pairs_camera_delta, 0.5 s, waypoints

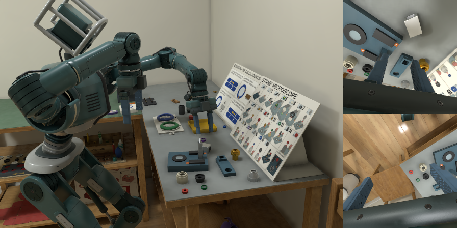R -115 -4 1009, 5 94 33, 20 -33 92, 110. L 130 62 1304, 15 99 9, 94 -17 31, 44. Base. Camera 616, -5 -94 -33

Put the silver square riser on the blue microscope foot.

L: position x=-12 y=+20 z=+48 rotation rx=-18.4 ry=-18.5 rz=-18.2
